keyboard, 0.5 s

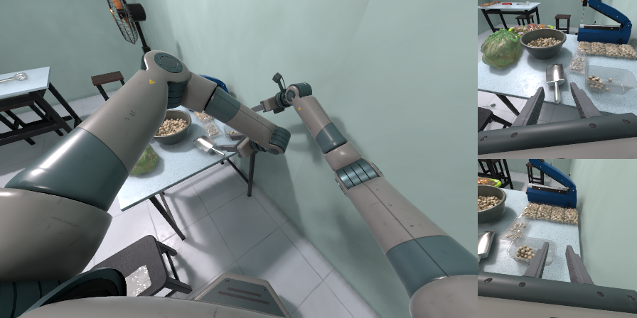R 92 436 737, -46 60 65, 82 0 57, 39. L -47 477 531, -63 54 56, 62 -10 78, 60. Camera 602, 0 74 67, 100 0 0

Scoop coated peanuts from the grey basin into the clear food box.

esc
